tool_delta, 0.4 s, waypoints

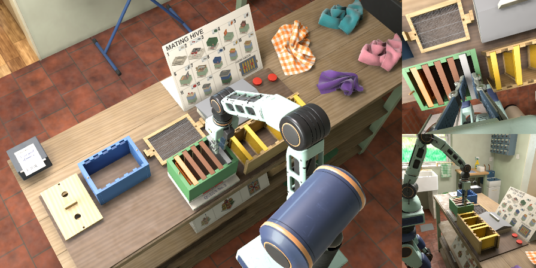R 89 1377 774, 0 100 -1, 82 1 57, 17. Base. Camera 2403, 1 86 51, 100 -2 0

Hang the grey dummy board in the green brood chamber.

R500500509500500500483 B500500500
